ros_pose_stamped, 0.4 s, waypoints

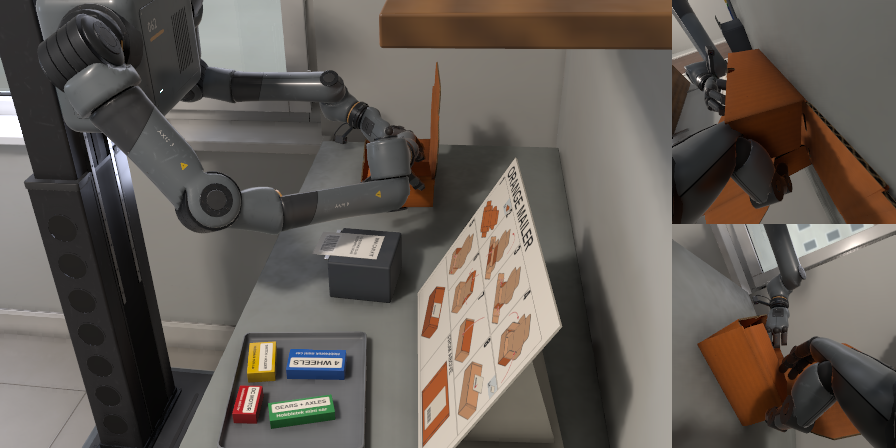R 547 159 81, 41 48 -77, -32 87 38, 53, tips 17 12 123, 27 81 124, 6 82 125, -13 40 67. L 526 361 43, 91 22 -34, -23 97 2, 0, tips 16 -37 108, 24 -52 109, 6 -45 63, -14 -42 56. Base. Camera 674 -1239 778, -18 84 -50, 98 18 -5
right_pose: {position: {x: 0.5466, y: 0.1586, z: 0.0812}, orientation: {x: -0.108, y: 0.936, z: 0.231, w: 0.245}}
right_gripper: {position: 0.0527}
right_thumb: {thumb_x: 0.0169, thumb_y: 0.0120, thumb_z: 0.1234}
right_index: {index_x: 0.0266, index_y: 0.0805, index_z: 0.1244}
right_middle: {middle_x: 0.0056, middle_y: 0.0818, middle_z: 0.1247}
right_ring: {ring_x: -0.0131, ring_y: 0.0403, ring_z: 0.0672}
left_pose: {position: {x: 0.5262, y: 0.3609, z: 0.0435}, orientation: {x: -0.087, y: 0.813, z: 0.075, w: 0.571}}
left_gripper: {position: 0.0000}
left_thumb: {thumb_x: 0.0160, thumb_y: -0.0370, thumb_z: 0.1077}
left_index: {index_x: 0.0244, index_y: -0.0521, index_z: 0.1094}
left_middle: {middle_x: 0.0056, middle_y: -0.0452, middle_z: 0.0634}
left_ring: {ring_x: -0.0135, ring_y: -0.0425, ring_z: 0.0564}
base: {forward: 0.0000, left: 0.0000, turn_left: 0.000}

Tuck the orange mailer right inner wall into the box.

right_pose: {position: {x: 0.5411, y: 0.1690, z: 0.0612}, orientation: {x: -0.075, y: 0.912, z: 0.077, w: 0.396}}
right_gripper: {position: 0.0096}
right_thumb: {thumb_x: 0.0195, thumb_y: 0.0460, thumb_z: 0.1163}
right_index: {index_x: 0.0255, index_y: 0.0623, index_z: 0.1219}
right_middle: {middle_x: 0.0056, middle_y: 0.0651, middle_z: 0.1211}
right_ring: {ring_x: -0.0131, ring_y: 0.0403, ring_z: 0.0642}
left_pose: {position: {x: 0.5258, y: 0.3611, z: 0.0364}, orientation: {x: -0.081, y: 0.803, z: 0.078, w: 0.585}}
left_thumb: {thumb_x: 0.0214, thumb_y: -0.0591, thumb_z: 0.0936}
left_index: {index_x: 0.0224, index_y: -0.0308, index_z: 0.0903}
left_middle: {middle_x: 0.0056, middle_y: -0.0447, middle_z: 0.0637}
left_ring: {ring_x: -0.0133, ring_y: -0.0415, ring_z: 0.0571}
